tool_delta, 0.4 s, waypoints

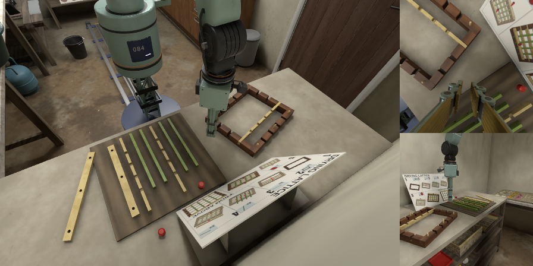R 62 575 451, 1 100 0, -21 0 -98, 22. Camera 680, 2 80 60, 100 -3 0

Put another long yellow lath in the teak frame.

R418558501499499551500
